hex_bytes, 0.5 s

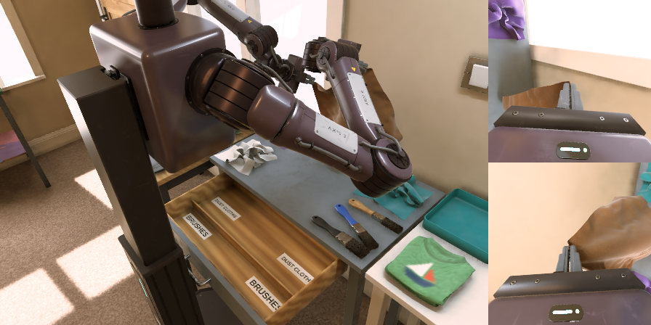R 297 413 972, 71 42 56, -33 91 -26, 3. L 175 509 1129, 67 52 53, 41 -86 32, 2. Base. Camera 1613, -6 59 80, 100 10 0

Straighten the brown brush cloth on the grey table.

87B9108DC76E80D7F2F768F98BD7E8829800801F97800800800
